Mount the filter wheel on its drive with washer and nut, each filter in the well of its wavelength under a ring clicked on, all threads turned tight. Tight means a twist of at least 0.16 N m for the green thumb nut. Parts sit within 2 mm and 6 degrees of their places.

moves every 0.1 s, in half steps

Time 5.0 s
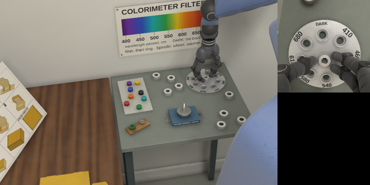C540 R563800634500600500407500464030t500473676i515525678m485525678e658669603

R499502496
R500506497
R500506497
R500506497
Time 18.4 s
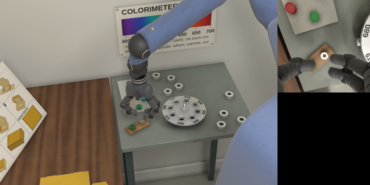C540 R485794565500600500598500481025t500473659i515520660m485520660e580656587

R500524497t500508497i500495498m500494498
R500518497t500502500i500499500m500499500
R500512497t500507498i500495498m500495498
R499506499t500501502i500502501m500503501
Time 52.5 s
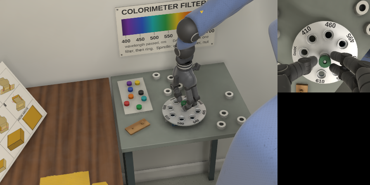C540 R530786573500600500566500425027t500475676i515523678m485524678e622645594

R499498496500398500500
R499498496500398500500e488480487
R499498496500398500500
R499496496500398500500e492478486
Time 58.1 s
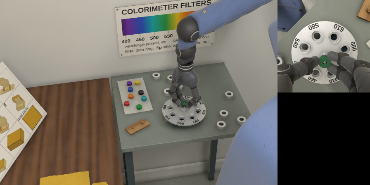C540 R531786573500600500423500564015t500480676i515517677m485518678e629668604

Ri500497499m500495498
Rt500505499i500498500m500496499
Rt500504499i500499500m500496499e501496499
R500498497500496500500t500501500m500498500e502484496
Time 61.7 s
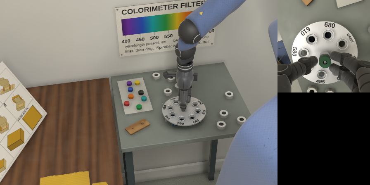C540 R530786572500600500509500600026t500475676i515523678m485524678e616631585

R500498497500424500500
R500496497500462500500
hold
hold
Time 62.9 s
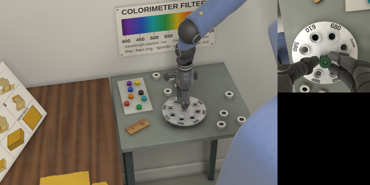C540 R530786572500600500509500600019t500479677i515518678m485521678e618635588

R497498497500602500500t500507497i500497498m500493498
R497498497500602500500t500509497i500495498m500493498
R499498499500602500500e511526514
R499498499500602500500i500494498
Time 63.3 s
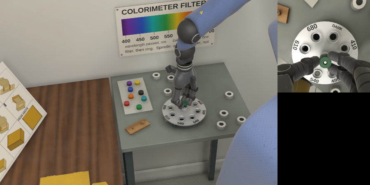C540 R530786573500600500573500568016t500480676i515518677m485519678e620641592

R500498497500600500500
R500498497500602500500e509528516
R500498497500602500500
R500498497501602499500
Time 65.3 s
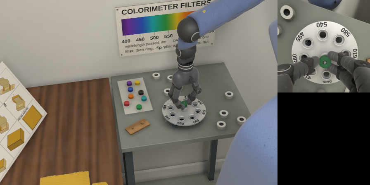C540 R531786573500600500404500473016t500480676i515517678m485519678e628661602

R497498494501602501500
R499498496501600501500e507520507
R499498496500600500500
R497498497500596500500e503520506
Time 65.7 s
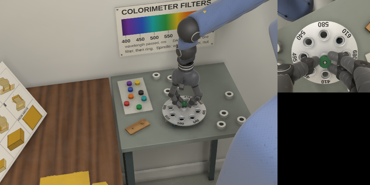C540 R531786573500600500410500544016t500480676i515517678m485519678e628665603

R497498497500562500500
hold
hold
hold
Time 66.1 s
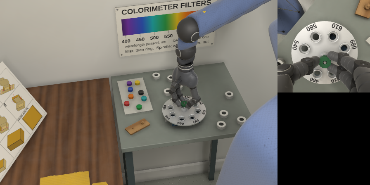C540 R531786572500600500426500567016t500480676i515517678m485519678e628666603

R499498499500496500500t500504499i500498500m500497499e503488497
R499498499500486500500t500501500i500499500m500499500e500480494
R500498497500456500500t500499500i500502500m500502500
R501498499500424500500t500497500i500503500m500503500e500484494
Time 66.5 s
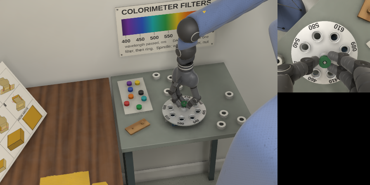C540 R531786573500600500417500556018t500479677i515518678m485519678e628663602

R500498500500406500500t500496500i500504500m500504500
R499498499500400500500e497482494
R499498499500402500500m500502500
R499496499500402500500i500502500e499480493
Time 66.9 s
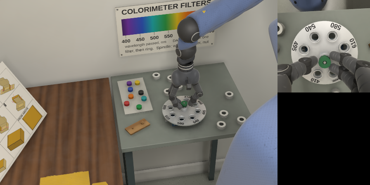C540 R531786573500600500400500490025t500475677i515522678m485523678e627659601

R499498499500402500500
R499498499503402500500
R499498499500402500500e496484493
R497496500500400500500
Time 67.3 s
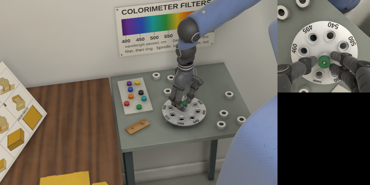C540 R531787573500600500431500428026t500475677i515523678m485523678e626655599

R497496500500400500500e495480491
R497498497500398500500
R497498497500396500500e492480491
R497498497500398500500
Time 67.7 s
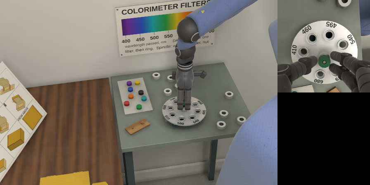C540 R530786573500600499497499400026t500475677i515523678m485523678e624650597

R497498497501398501500
R497496497501398501500e492480488
R497496497501396499500
R497496497501398499500e488476487
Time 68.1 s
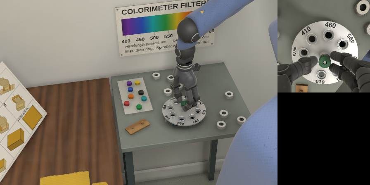C540 R530786573500600500566500425026t500475677i515523678m485523678e622645595

R497498494500398500500
R499498496500398500500e493480490
R500498494500398500500
R500498494500398500500e490478487
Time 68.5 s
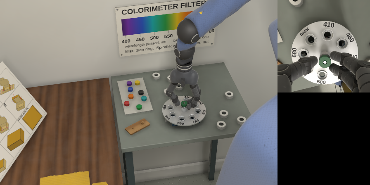C540 R530787573500600500599500488026t500475677i515523678m485523678e620640592

R499496496500398500500
R499496496500398500500e489478486
R499498496500398500500
R500498497500416500500
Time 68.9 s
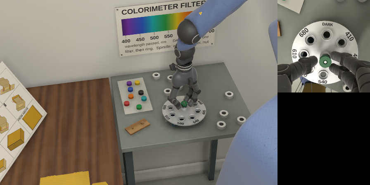C540 R530786573500600500581500559026t500475677i515523678m485523678e617635588

R500498497500456500500
hold
hold
R500498497500500500500
hold
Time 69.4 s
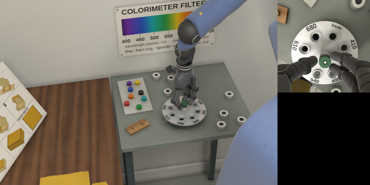C540 R530787573500600500568500574026t500475677i515523678m485523678e617634588

hold
R499496496500504500500t500506500i500495500m500494500
R499496496500508500500e510518513
R499498499500510500500t500506500i500495500m500494500e512530519
R499500499500516500500t500501499i500498499m500498499e514532520
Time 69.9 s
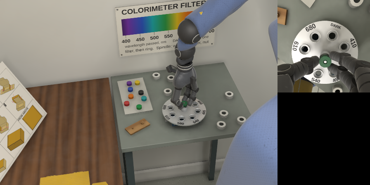C540 R530786572500600500571500570019t500479677i515521679m485520679e618637590

R499498499500546500500t500506498i500495498m500495498
R499498499500580500500t500511496i500492497m500492497
R497498500501598499500t500514495i500490497m500490497
R499498499501600499500t500514494i500489496m500490496e508526514
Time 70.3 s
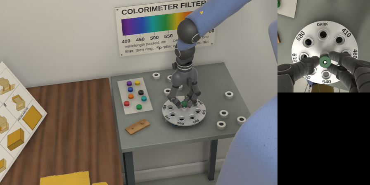C540 R530786573500600500596500529016t500481677i515520678m485518678e621642593

R499498499500600500500m500490496
R500498500500600500500e514524515
R501498499500600500500
R500498497501602499500
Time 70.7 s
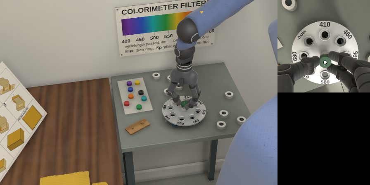C540 R530787573500600500591500458015t500481676i515519678m485518678e623647596

R501498499500600500500e511524512
R500498497500600500500
R502496496500600500500
R502498496500602500500e508528512
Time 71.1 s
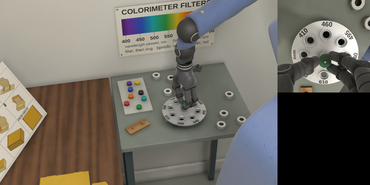C540 R530787574500600500541500409015t500481676i515519678m485518678e625652598

R502498496500602500500
R502496496500600500500
R500498494500600500500e507524510
R500498494500600500500
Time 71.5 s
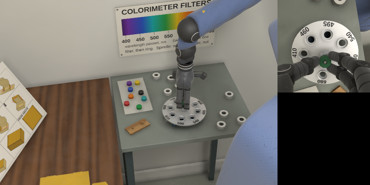C540 R531787574500600500469500405015t500481676i515519678m485518678e627657600

R500498494500596500500e504512504
R500498494500580500500e501500499
R499496493500564500500
R499496493500556500500
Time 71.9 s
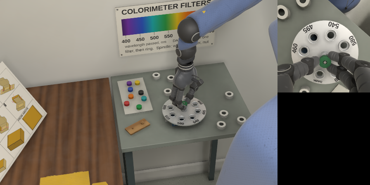C540 R531787574500600500421500438015t500480676i515518677m485518678e627657600

R500498494500554500500i500492498m500491497e503512506
R500498494500554500500
R497496494500550500500
R497498494500536500500
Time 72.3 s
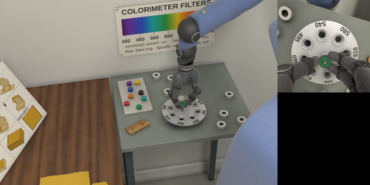C540 R531787573500600500404500472016t500480676i515518678m485519678e627659601

R500498497500490500500
hold
hold
R499498499
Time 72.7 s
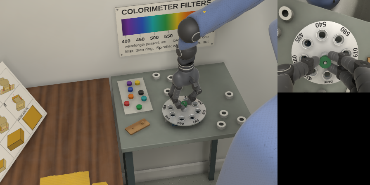C540 R531787573500600500405500468016t500480676i515518678m485519678e628660601

hold
R499498499500504500500
R499498499500512500500
R499498499500520500500e500502500
R499498499501524499500
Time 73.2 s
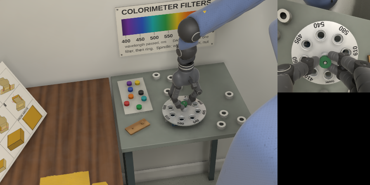C540 R531787573500600500403500475016t500480676i515518678m485520678e628660601

R499498499501522499500
R499498499500514500500i500493497m500488496
hold
hold
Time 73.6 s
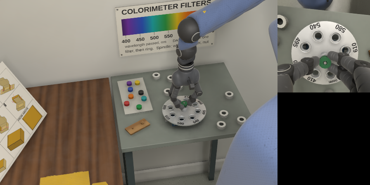C540 R531787573500600500401500484016t500480676i515518678m485520678e628660602

R499498499501512499500
R499498499501520499500
R499498499501524501500
R500498500501524501500
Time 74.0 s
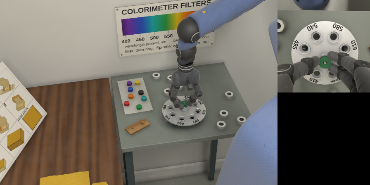C540 R531787573500600500400500495016t500480676i515517677m485520678e628661602

R500498500500516500500
hold
hold
R499498499500498500500t500507498i500497499m500494498
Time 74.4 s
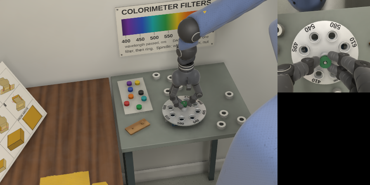C540 R531787573500600500400500502015t500481676i515518677m485519678e628662602

R496498498500488500500t500501500i500500501m500501500
R497498500501456499500t500499500i500501500m500502500e497488497
R497498500501422499500t500498500i500503500m500503500
R496498498501404499500t500498499i500503499m500504500e495482494
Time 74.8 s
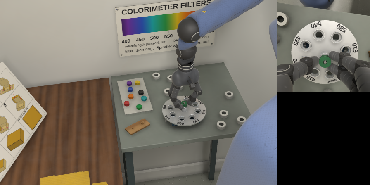C540 R531787573500600500404500472021t500478677i515521678m485521678e627660601

R499498499500400500500
R499496499500400500500t500499499e499482493
R499496499500400500500
R496498498501400499500e493480493
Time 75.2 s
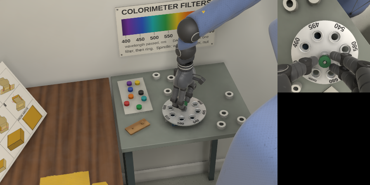C540 R531787574500600500446500416024t500476676i515522677m485524678e626656600

R497498500501400499500t500499501
R497496497500400500500i500501501e495480491
R499498496500400500500
R497496497500402500500e493480490
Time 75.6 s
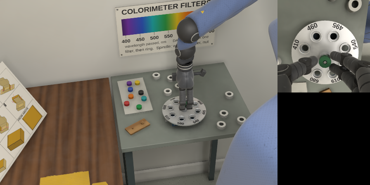C540 R530787574500600500515500401026t500475677i515523678m485524678e624651598

R497498497500402500500
R497498497500400500500e490480490
R499498496501400499500
R499496496501400499500t500499500
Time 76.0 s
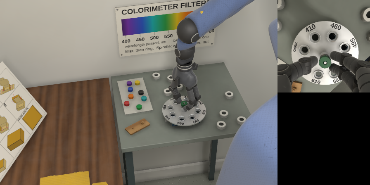C540 R530787574500600500577500436026t500475677i515523678m485524678e622646595

R497498494500402500500e493482490
R499498496500402500500
R499496496500400500500
R499496496500398500500e492480488
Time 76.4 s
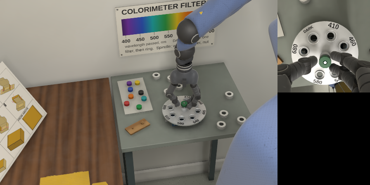C540 R530787573500600500600500502027t500474677i515523678m485524678e620642593

R499498496500398500500
R500496494500398500500e489478486
R502498496500398500500
R500498497500400500500e490478487
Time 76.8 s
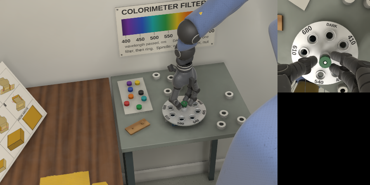C540 R530787573500600500573500569027t500474677i515523678m485524678e618636589

R500498497500402500500
R502496496501402499500
R502498496501402499500e489480486
R500496497500400500500
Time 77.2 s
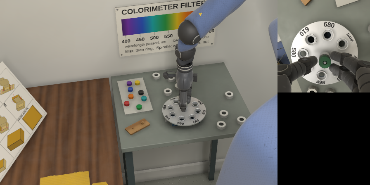C540 R530787573500600501510499599027t500474677i515523678m485524678e615631586

R500496497500420500500
R501498499500460500500
R500498497
R500498497500500500500
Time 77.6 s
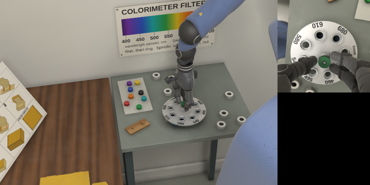C540 R530787573500600500474500597027t500474677i515523678m485524678e614629585

hold
R499498496500502500500t500505500i500495500m500495500
R499498496500506500500e497500500
R500498497500510500500t500505500i500495500m500495500
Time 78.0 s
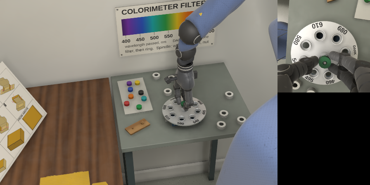C540 R530787572500600500477500597020t500478677i515520678m485521679e614629584

R499496499500510500500t500501500i500499500m500499500
R497498497500530500500t500506498i500496498m500495498e518536525
R497498497500564500500t500511496i500492497m500491497e527554538
R499498499500590500500t500514494i500490496m500488495
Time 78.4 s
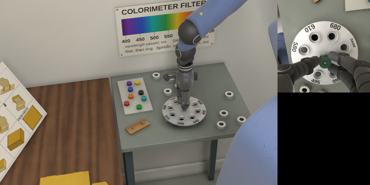C540 R530787572500600500509500600015t500480676i515517677m485519678e617634588

R499498499500600500500t500512495
R497498497500602500500t500513495m500490497
R499496499500602500500i500494498m500488496e509526516
R500498497500500500500
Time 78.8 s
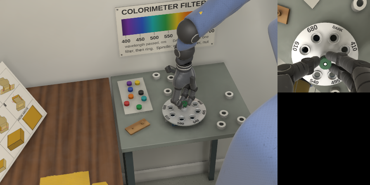C540 R529787573500600500569500572013t500481676i515512676m485522679e620640592

Ri500498499m500484494
hold
hold
hold
R503498497500500500500
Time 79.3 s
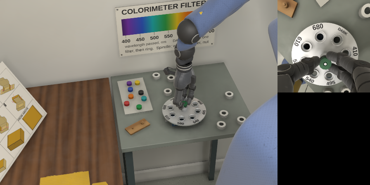C540 R529787573499600500552500585014t500481676i515515677m485521678e619639592

R503498497500508500500
R502498496500516500500
R502498496500520500500
R503498494500520500500
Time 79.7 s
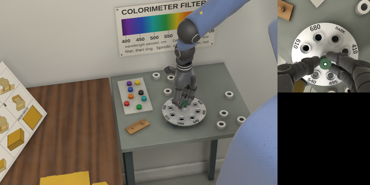C540 R529787573499600500561501579014t500481676i515514676m485521678e620640592

R503498494500514500500
hold
hold
R500498497
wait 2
